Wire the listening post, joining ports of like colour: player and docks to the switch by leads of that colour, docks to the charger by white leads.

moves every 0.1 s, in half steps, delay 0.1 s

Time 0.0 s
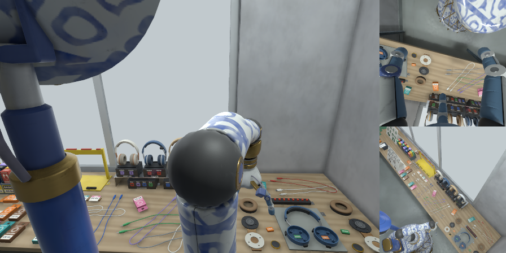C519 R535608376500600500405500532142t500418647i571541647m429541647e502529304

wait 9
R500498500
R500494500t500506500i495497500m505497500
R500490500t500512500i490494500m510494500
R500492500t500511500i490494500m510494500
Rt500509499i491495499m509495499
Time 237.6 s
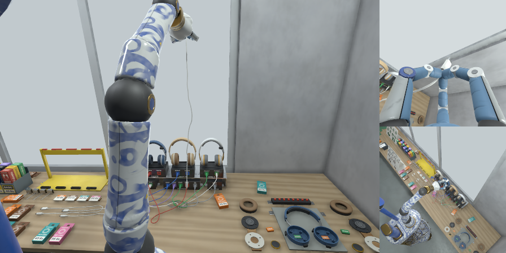C519 R493475464520521596587451492000t500490633i505502631m493505633e468516346

hold
hold
hold
hold
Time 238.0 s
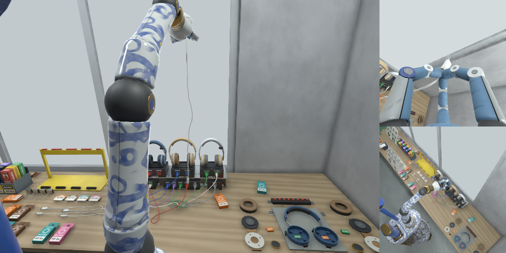C519 R493475464520521596587451492000t500490633i505502631m493505633e468516346

hold
hold
hold
hold
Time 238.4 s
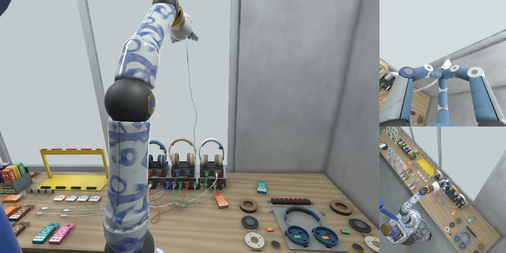C519 R493475464520521596587451492000t500490633i505502631m493505633e468516346

hold
hold
hold
hold
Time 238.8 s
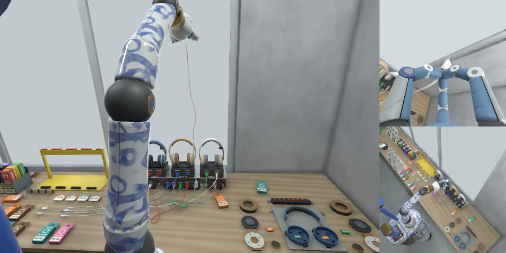C519 R493475464520521596587451492000t500490633i505502631m493505633e468516346

hold
hold
hold
hold
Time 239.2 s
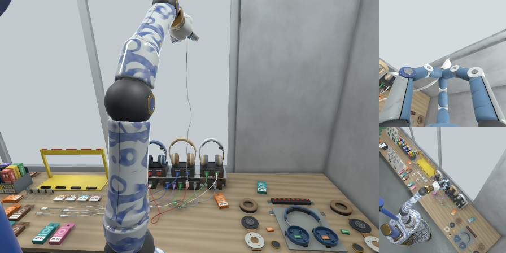C519 R493475464520521596587451492000t500490633i505502631m493505633e468516346

hold
hold
hold
hold
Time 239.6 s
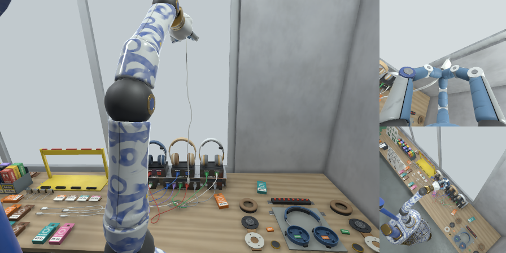C519 R493475464520521596587451492000t500490633i505502631m493505633e468516346

hold
hold
hold
hold
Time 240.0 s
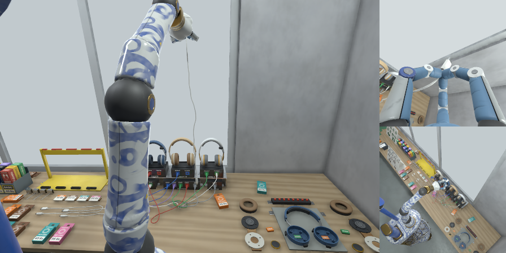C519 R493475464520521596587451492000t500490633i505502631m493505633e468516346

hold
hold
hold
hold
